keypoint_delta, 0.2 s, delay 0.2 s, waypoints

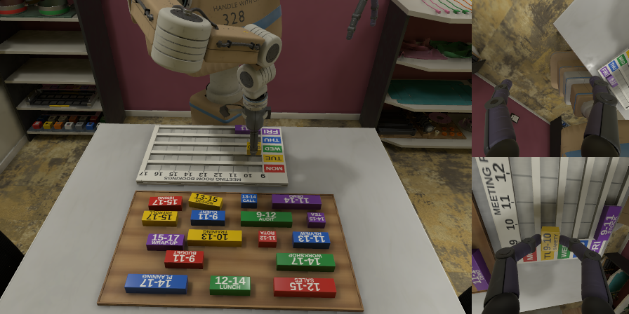R 50 596 790, 1 99 16, 2 -16 99, 24, tips 0 -21 145, 0 20 146. L 375 370 1068, 0 100 0, -67 0 -75, 126, tips 0 75 146, 0 -74 147. Base. Camera 661, 0 63 78, 100 0 0

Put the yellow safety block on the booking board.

R501512501500498514499502485t500517494i500476490 L500500500 B500500501
